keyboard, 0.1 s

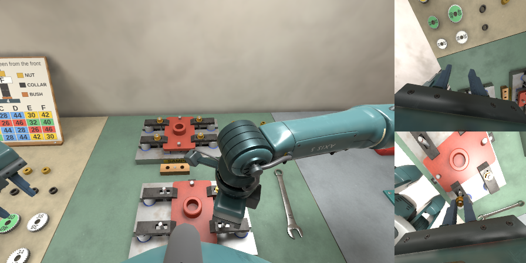R 64 409 178, 0 100 0, 31 0 95, 16. L -371 374 187, 0 100 0, 47 -1 88, 41. Base. Camera 1406, 0 69 72, 100 0 0

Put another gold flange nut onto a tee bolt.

R> f9 w1 x9
